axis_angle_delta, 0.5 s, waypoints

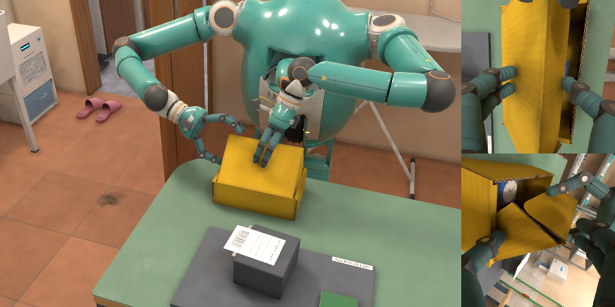R 420 -101 128, 17 92 -35, -33 38 86, 85, tips 0 -49 145, 12 53 147, -12 53 146. L 423 -5 120, 31 -27 -91, -95 0 -32, 54, tips 0 37 145, 12 -33 146, -12 -35 146. Base. Camera 1378 204 844, -77 -24 -59, -31 95 1

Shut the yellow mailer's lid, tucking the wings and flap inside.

right position: 0.1 -0.1 -0.6; rotation: 0.28 0.92 -0.28 0.3; gripper: 10.6; thumb: 0.0 -2.2 -0.3; index: 0.0 0.0 -0.1; middle: 0.0 -0.1 0.0
left position: -0.1 0.0 -0.6; rotation: -0.04 -1.00 0.03 0.7; gripper: 3.9; thumb: 0.0 -0.4 0.0; index: 0.0 0.3 0.0; middle: 0.0 0.4 0.0
base: 0.0 0.0 0.0
